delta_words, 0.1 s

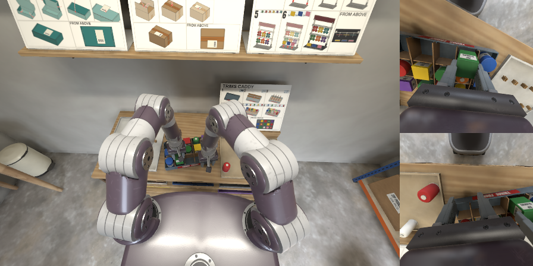R 42 821 355, 0 100 0, -98 0 -17, 50. L -124 828 404, 0 100 -1, -98 -1 -18, 43. Base. Camera 1757, 0 82 57, 100 0 0

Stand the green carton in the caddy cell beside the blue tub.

R right 0 L right 1 down 24 tipaway 0 close 11 B500500500
